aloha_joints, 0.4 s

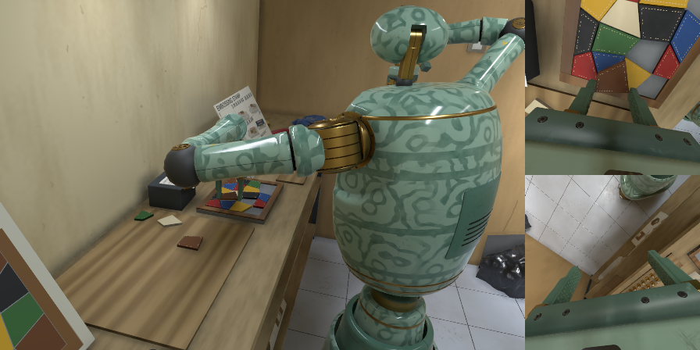R joints 29 134 -3 129 164 -96 55, 307 -362 311, 0 0 -100, 0 100 0, 110. L joints 81 50 -78 112 114 -112 -133, 462 228 61, 0 0 -100, -76 -65 0, 54. Torso joints 278. Base. Camera -384 827 585, 69 -60 -40, -64 -77 4
[1.406, 0.876, -1.364, 1.950, 1.984, -1.952, -2.323, 0.49, 0.509, 2.334, -0.045, 2.244, 2.861, -1.672, 0.953, 1.00, 0.278, 0.000, 0.000, 0.000]

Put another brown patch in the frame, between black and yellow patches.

[1.359, 0.718, -1.354, 1.922, 1.946, -1.997, -2.662, 0.45, 0.509, 2.334, -0.046, 2.244, 2.861, -1.672, 0.953, 1.00, 0.278, 0.000, 0.000, 0.000]
